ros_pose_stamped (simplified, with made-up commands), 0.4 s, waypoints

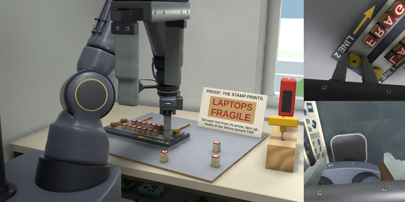R 364 -98 337, 0 0 -100, 0 -100 0, 110. L 112 547 47, 0 0 -100, -39 92 0, 23. Base. Camera 553 -505 427, -41 88 -24, 90 43 1
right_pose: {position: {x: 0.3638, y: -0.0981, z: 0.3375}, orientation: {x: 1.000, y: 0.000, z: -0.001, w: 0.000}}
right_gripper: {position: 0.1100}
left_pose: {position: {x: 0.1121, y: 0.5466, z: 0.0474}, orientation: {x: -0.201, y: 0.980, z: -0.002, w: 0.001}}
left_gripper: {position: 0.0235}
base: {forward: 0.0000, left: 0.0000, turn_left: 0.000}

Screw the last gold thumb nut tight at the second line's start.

right_pose: {position: {x: 0.3639, y: -0.0982, z: 0.3375}, orientation: {x: 1.000, y: 0.000, z: -0.001, w: 0.000}}
left_pose: {position: {x: 0.1124, y: 0.5464, z: 0.0477}, orientation: {x: 0.048, y: 0.999, z: -0.002, w: 0.000}}
left_gripper: {position: 0.0132}
